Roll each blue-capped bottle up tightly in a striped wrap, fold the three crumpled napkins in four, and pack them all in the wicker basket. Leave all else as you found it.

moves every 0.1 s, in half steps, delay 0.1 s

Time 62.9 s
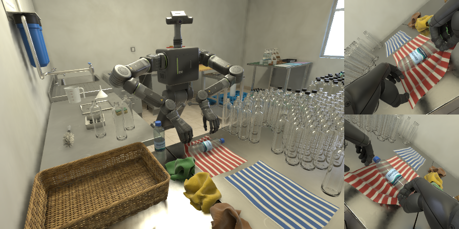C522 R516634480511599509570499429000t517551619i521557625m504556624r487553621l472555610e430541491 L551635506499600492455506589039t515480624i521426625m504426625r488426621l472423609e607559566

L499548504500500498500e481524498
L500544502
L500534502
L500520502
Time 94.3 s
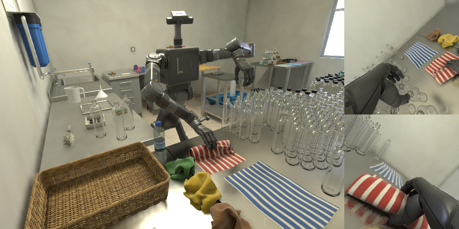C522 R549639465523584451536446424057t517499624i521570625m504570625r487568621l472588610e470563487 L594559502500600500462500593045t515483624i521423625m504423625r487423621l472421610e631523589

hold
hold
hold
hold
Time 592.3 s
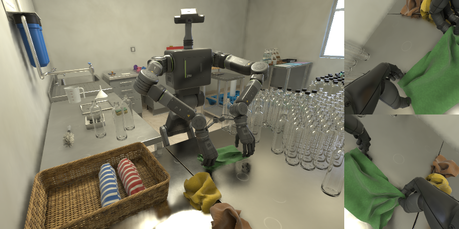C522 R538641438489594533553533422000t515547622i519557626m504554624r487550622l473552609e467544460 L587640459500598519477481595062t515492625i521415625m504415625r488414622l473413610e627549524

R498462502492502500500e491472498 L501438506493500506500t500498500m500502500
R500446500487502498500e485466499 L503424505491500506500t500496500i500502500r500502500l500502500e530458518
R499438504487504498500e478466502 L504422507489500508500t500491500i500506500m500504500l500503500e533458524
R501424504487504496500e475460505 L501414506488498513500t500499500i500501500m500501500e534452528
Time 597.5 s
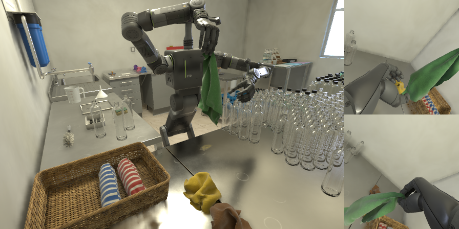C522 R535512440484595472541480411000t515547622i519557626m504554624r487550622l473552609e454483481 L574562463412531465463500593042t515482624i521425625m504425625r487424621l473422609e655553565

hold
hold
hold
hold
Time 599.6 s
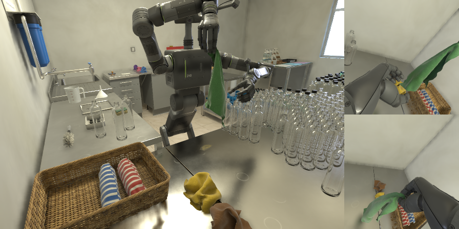C522 R540510438503600493477494403000t514547622i518557626m504553624r487550622l473552609e468480481 L574562463412531465463500593042t515482624i521425625m504425625r487424621l473422609e655553565

R504494497507528486500
R504494497509526486500
R502496498508526488500
R502496500507528486500
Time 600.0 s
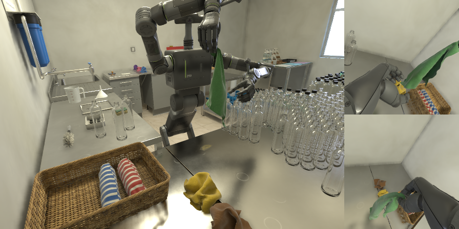C522 R541509437512599497459502409000t514547622i518557626m504553624r487550622l473552609e471479481 L574562463412531465463500593042t515482624i521425625m504425625r487424621l473422609e655553565

R502496500507528486500e516488509
R504494499507528486500e515482515
R504494499507528486500
R504494499507528486500
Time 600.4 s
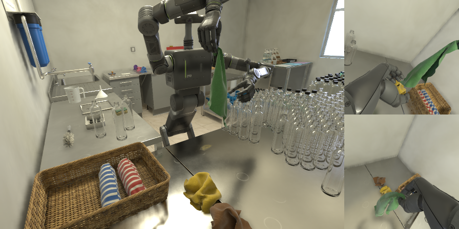C522 R543509437521598499443511419000t514547622i518557626m504553624r487550622l473552609e474478482 L574562463412531465463500593042t515482624i521425625m504425625r487424621l473422609e655553565

R502496498507526486500
R502496498507526486500m500494497
R502496500507528486500
R502494500508528488500e515498503
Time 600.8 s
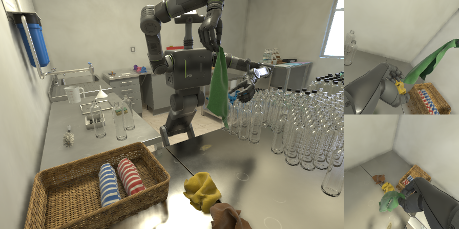C522 R544508436530595500430522432000t514547622i518557626m504553624r487550622l473552609e477478482 L574562463412531465463500593042t515482624i521425625m504425625r487424621l473422609e655553565

R504494499508526488500e514492509
R504494499508524488500e513488512
R504496499506522489500
R502496500504518491500
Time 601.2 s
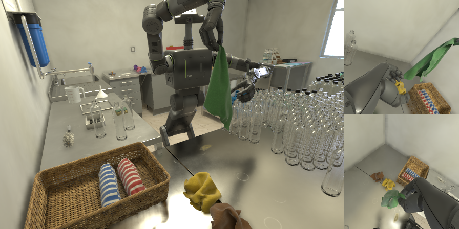C522 R545507435538593499421531447000t514547622i517557626m504553624r487550622l473552609e479477483 L574562463412531465463500593042t515482624i521425625m504425625r487424621l473422609e655553565

R500498500505514493500
hold
hold
hold
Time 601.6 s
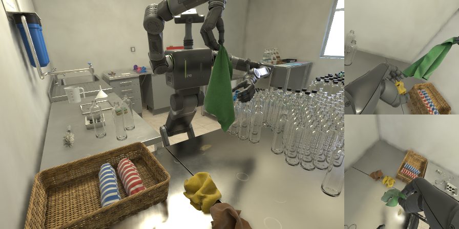C522 R546507435542591497418537456000t514547622i517557626m504553624r487550622l473552609e480477483 L574562463412531465463500593042t515482624i521425625m504425625r487424621l473422609e655553565

hold
hold
R496498503
hold
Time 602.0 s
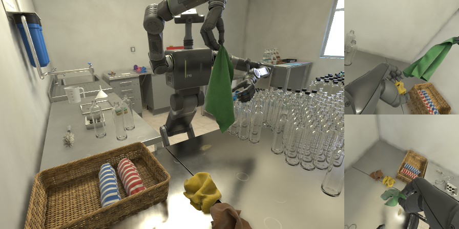C522 R546507435542591498418537456000t514547622i517557626m504553624r487550622l473552609e480477483 L574562463412531465463500593042t515482624i521425625m504425625r487424621l473422609e655553565

R496498501
hold
hold
R496498503
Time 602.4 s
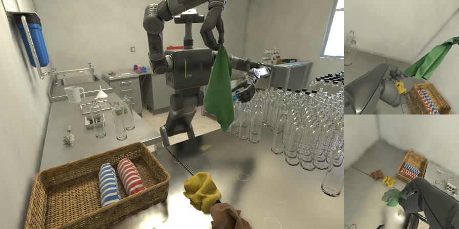C522 R546507435542591498418537456000t514547622i517557626m504553624r487550622l473552609e480477483 L574562463412531465463500593042t515482624i521425625m504425625r487424621l473422609e655553565

hold
hold
hold
hold
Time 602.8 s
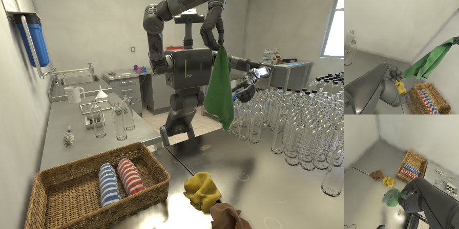C522 R546507435542591498418537456000t514547622i517557626m504553624r487550622l473552609e480477483 L574562463412531465463500593042t515482624i521425625m504425625r487424621l473422609e655553565

hold
hold
hold
hold
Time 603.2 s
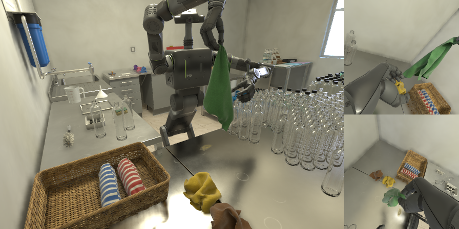C522 R546507435542591498418537456000t514547622i517557626m504553624r487550622l473552609e480477483 L574562463412531465463500593042t515482624i521425625m504425625r487424621l473422609e655553565

hold
hold
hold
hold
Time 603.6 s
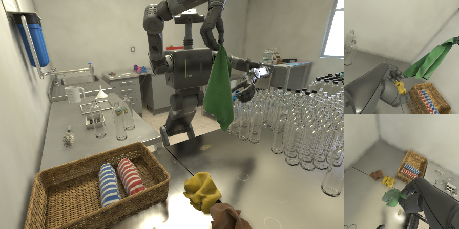C522 R546507435542591498418537456000t514547622i517557626m504553624r487550622l473552609e480477483 L574562463412531465463500593042t515482624i521425625m504425625r487424621l473422609e655553565

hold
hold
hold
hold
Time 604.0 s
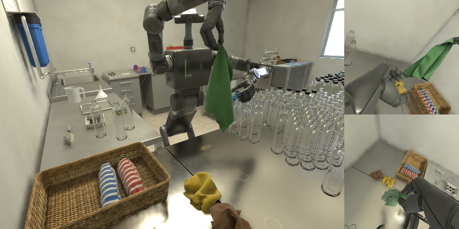C522 R546507435542591498418537456000t514547622i517557626m504553624r487550622l473552609e480477483 L574562463412531465463500593042t515482624i521425625m504425625r487424621l473422609e655553565

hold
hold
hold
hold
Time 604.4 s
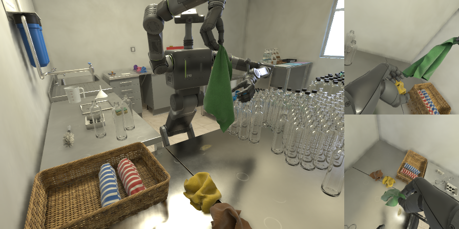C522 R546507435542591498418537456000t514547622i517557626m504553624r487550622l473552609e480477483 L574562463412531465463500593042t515482624i521425625m504425625r487424621l473422609e655553565

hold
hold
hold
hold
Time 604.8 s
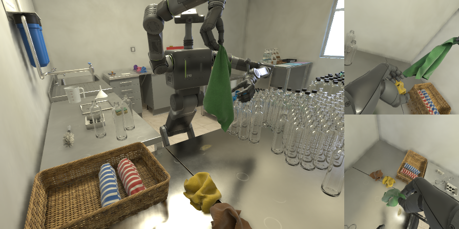C522 R546507435542591498418537456000t514547622i517557626m504553624r487550622l473552609e480477483 L574562463412531465463500593042t515482624i521425625m504425625r487424621l473422609e655553565

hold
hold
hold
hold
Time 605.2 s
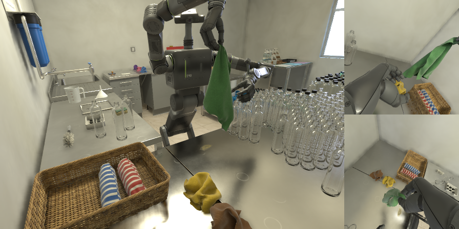C522 R546507435542591498418537456000t514547622i517557626m504553624r487550622l473552609e480477483 L574562463412531465463500593042t515482624i521425625m504425625r487424621l473422609e655553565

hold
L495496495502500502500i500501500
L492492489505498503500i500500501r500501500l500501500
L488488482507496505500t500495500i500502500m500501500
L485486476509494506500t500498500m500502500r500502500l500501500
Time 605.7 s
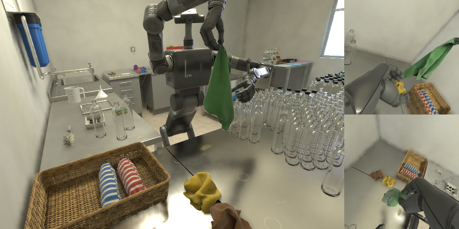C522 R546507435542591498418537456000t514547622i517557626m504553624r487550622l473552609e480477483 L573562462411531465463498593042t515482624i521425626m504425625r487424621l473422609e655553563

L482486469512494508500t500496499i500504499l500501500
L479486467514494507500t500499500i500501500m500502500r500502500l500502500e485488456
L477488466512494508500t500497500i500502500m500501500e483488455
L475490466511494506500t500500501i500501500m500502500r500502500e481494457
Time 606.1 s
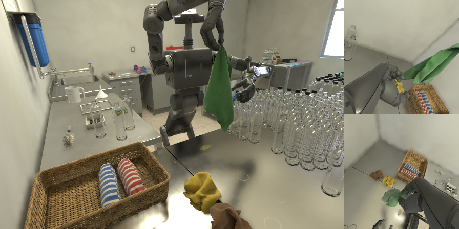C522 R546507435542591498418537456000t514547622i517557626m504553624r487550622l473552609e480477483 L570559456411529464460489591035t515478624i521428625m504427625r487426621l473424609e652552556

L473492469511494506500t500498500i500502500r500501500l500501500e477500456
L470490471509494506500t499500500m500502500r500502500l500502500e477500458
L468494472507496505500t500500499e475502458
L466494474507496503500t500500499m499500500l500502500
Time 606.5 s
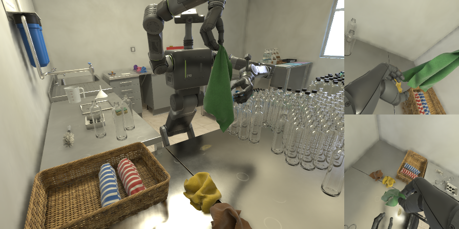C522 R546507435542591498418537456000t514547622i517557626m504553624r487550622l473552609e480477483 L565558449411528463457480588032t515476624i521430625m504429625r487428621l473426609e648551548

L463496479t500499500m500501500
L462498481502498502500i500501500m500501500r500501500l500501500
L462502483t500498500i500502500
L462506485t500499500i500501500m500501500l500501500
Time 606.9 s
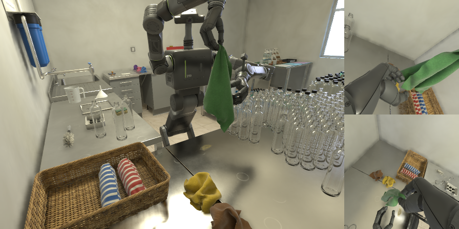C522 R546507435542591498418537456000t514547622i517557626m504553624r487550622l473552609e480477483 L558558444412527462456476587031t515476624i521430625m504430625r487429621l473428609e643552540

L465510489t500497500i500501500
L467510490t500500501
L474506493t500501500
L481506496e487502488
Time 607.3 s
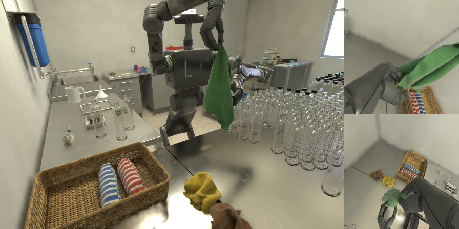C522 R546507435542591498418537456000t514547622i517557626m504553624r487550622l473552609e480477483 L551560441412527462456476586028t515474624i521431625m504431625r488430621l472428609e638556535

L491502498i500499500
hold
L500498502
hold
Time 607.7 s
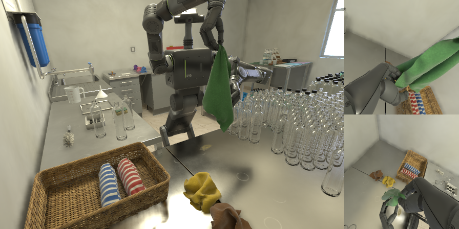C522 R546507435542591498418537456000t514547622i517557626m504553624r487550622l473552609e480477483 L549561440412527462456476586029t515475624i521431625m504431625r488430621l472428609e636556533

hold
hold
hold
hold
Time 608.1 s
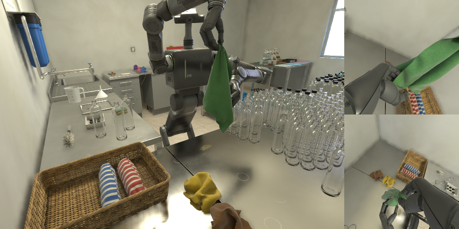C522 R546507435542591498418537456000t514547622i517557626m504553624r487550622l473552609e480477483 L549561440412527462456476586030t515475624i521431625m504431625r488430621l472428609e636556533

hold
L503496504r500504500l500504500
L505496503t501494499i500503499m500502499r500506500l500506500
L505496503t500499500i500502500m500502500r500501500l500502500
L504496501t500497500i500504500m500504500r500504500l500504500
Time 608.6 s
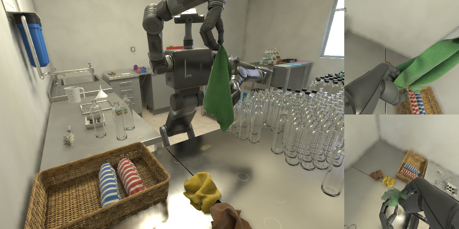C522 R546507435542591498418537456000t514547622i517557626m504553624r487550622l473552609e480477483 L549560440412527462456476586028t515474624i521431625m504431625r487434621l472432609e636556534

L504494501t500498501m500504501
L504494501i500504500m500505500
Lt500497500i500504500
Lt500494498m500502499r500504500l500504500
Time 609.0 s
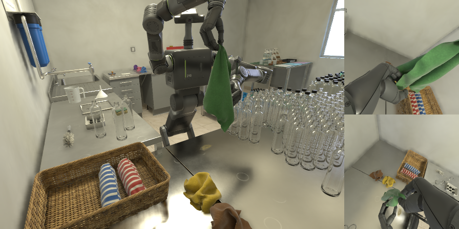C522 R546507435542591498418537456000t514547622i517557626m504553624r487550622l473552609e480477483 L550560440412527462456476586020t515471624i521436625m504436625r488437621l472436609e637555534

L500498502t500498500i500501500m500502500r500502500l500502500
Lt500498500i500501500m500501500r500504500l500504500
Lt501489497i500506498m500503499r500503500
Lt500498500i500502500m500502500r500500501l500499500
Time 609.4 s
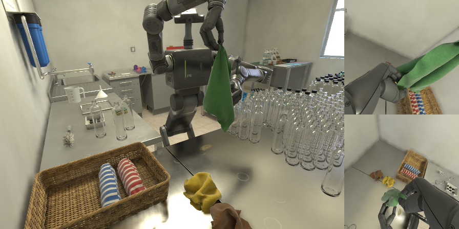C522 R546507435542591498418537456000t514547622i517557626m504553624r487550622l473552609e480477483 L550560440412527462456476586014t515468624i521438625m504439625r487440621l472439609e637555534

Lt500494498i500503499m500502499r500502500l500502500
Lt499505502i500498501m500500501r500498500l500498500
Lt500501500i500499500r500502500l500503500
Lt501490497i500505499m500503499r500503500
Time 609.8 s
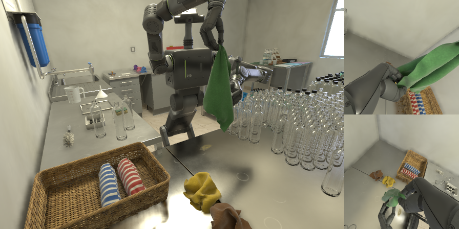C522 R546507435542591498418537456000t514547622i517557626m504553624r487550622l473552609e480477483 L550560440412527462456476586007t515463623i521441625m504441625r487441622l472440609e637555534

Lt503477491i499512496m500507497l501503500
Lt499504502i500499501m500501500r500499500l501499500
Lt499505502i500499501r500501500l500501500
Lt501494498i500505498m500501500r500503500l500503500
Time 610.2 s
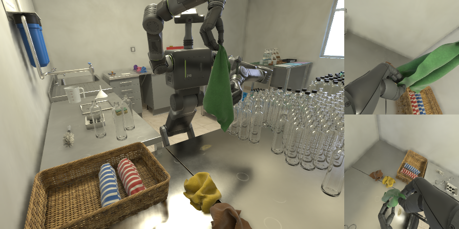C522 R546507435542591498418537456000t514547622i517557626m504553624r487550622l473552609e480477483 L550560440412527462456476586000t515459622i521443625m504444624r487444622l473442610e637555534

Lt502481492i500511496m500505498
Lt503476489i499513495m500507497
Lt503478489i499513495
Lt503478489i499514494m501506498r500501500l500501500
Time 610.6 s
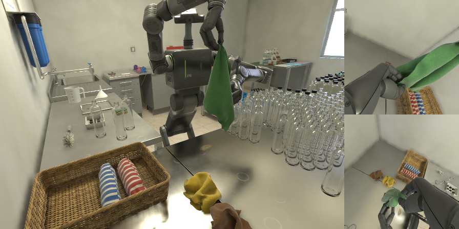C522 R546507435542591498418537456000t514547622i517557626m504553624r487550622l473552609e480477483 L550560440412527462456476586000t515455622i520444625m504446624r487447622l473445610e637555534

Li500515494
Lr500501500l500501500
Lt503479489i499516494m500507497r500501500l500501500
Lt503479489r500501500l500501500
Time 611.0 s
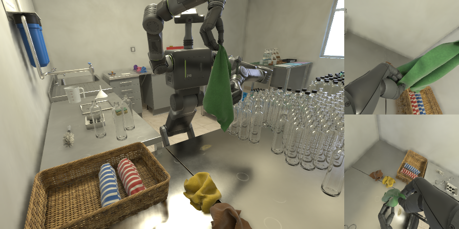C522 R546507435542591498418537456000t514547622i517557626m504553624r487550622l473552609e480477483 L550560440412527462456476586000t515454621i522444625m505446624r487448622l472446610e637555534

Lr500501500
Lt503478489r500501500l500501500
hold
hold
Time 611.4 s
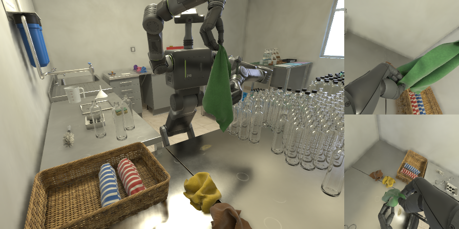C522 R546507435542591498418537456000t514547622i517557626m504553624r487550622l473552609e480477483 L550560440412527462456476586000t515454622i522445625m504446624r487449622l472447610e637555534

Lm500507497r500501500l500501500
hold
hold
Lt503478488i498516493m501507497
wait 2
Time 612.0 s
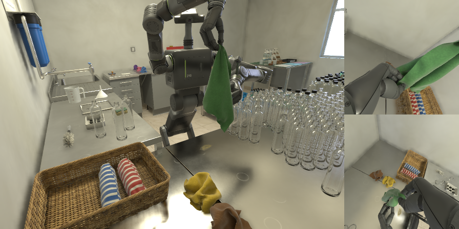C522 R546507435542591498418537456000t514547622i517557626m504553624r487550622l473552609e480477483 L550560440412527462456476586000t515454622i522445625m504447624r487450622l472448610e637555534

hold
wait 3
R498498502498498500500 L503496504498504498500
R496498501498496500500 L509496506497508496500
R492498500498492502500 L516492507494514493500
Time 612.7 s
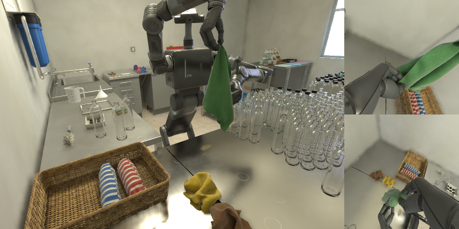C522 R546507435542591497418536455000t514547622i517557626m504553624r487550622l473552609e480477483 L551560440411527463457477587000t515454622i522445625m504447624r487450622l472448610e637555534

R489500498498490502500 L520490508494518491500
R489502498496488503500 L524486509493520487500
R487504498496486503500 L526484509493522485500
R485506497496482503500 L527478511493522483500
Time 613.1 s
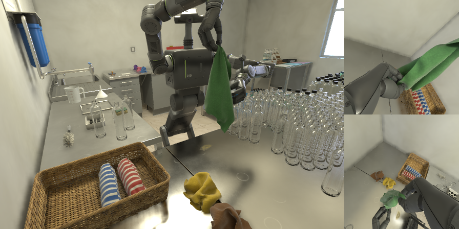C522 R544508434540591499421534449000t514547622i517557626m504553624r487550622l473552609e477477482 L555558442409533473467484593000t515454622i522445625m504447624r487450622l472448610e641547537

R483510497496480503500 L528474509494520483500t503478489
R483514495494480501500e469504500 L527470511496520480500
R483516495494478501500 L529466511496520478500e506458507
R480516494494476501500 L525464513497516476500e506472509
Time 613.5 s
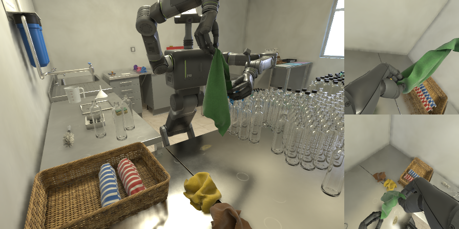C522 R541510433539592502429531437000t514547622i517557626m504553624r487550622l473552609e472478482 L561554444411543485479490597000t515453622i522444625m504447625r487450622l472448610e644534539

R478520494494474499500 L525458513499514474500e503470505
R476526495491474498500 L523458514501510473500m501507497
R474528495491474496500 L521450512499506474500
R475532497489474494500 L519452514498504472500
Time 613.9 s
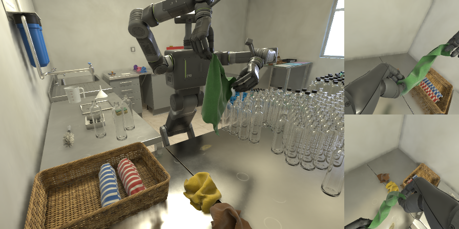C522 R536515431539592504441528424000t514547622i517557626m504553624r487550622l473552609e463481481 L566547446419558491485494599000t516452621i523444626m504448624r487450622l472448610e645527540

R477534497489476494500 L519448513498502472500l500501500
R479536498486476493500 L516448511498502472500r500501500
R482538500486476493500 L515446511498502472500
R484540501486476491500 L510446508500504471500
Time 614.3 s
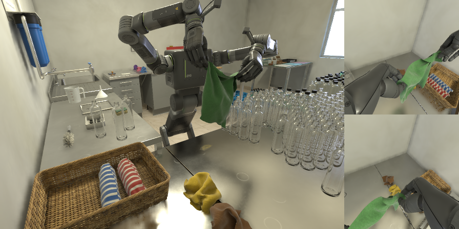C522 R532523430542590503457524413000t514547622i517557626m504554624r487550622l473552609e451487479 L570537448431572492487498599000t516452621i523444626m505448624r487451622l472449610e644518541

R489544504488478490500 L506444507500506471500e476446493
R498546511488480490500 L501444504501508473500i497518493e471448489
R511548516487482488500 L496446503502510477500e469456486
R523546522489484488500 L496450501500514480500
